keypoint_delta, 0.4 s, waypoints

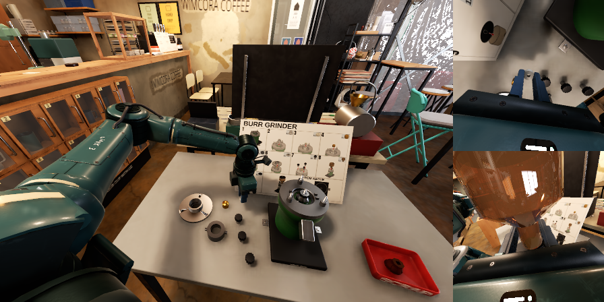R 479 219 161, -78 -1 63, 63 0 78, 42. L 57 462 382, 1 100 0, 21 0 -98, 18. Base. Head 29 35. Camera 532, 0 57 82, 100 0 0

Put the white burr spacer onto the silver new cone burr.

R500499500506500508493500492 L520352494496499508499499491 B500500500 E500500
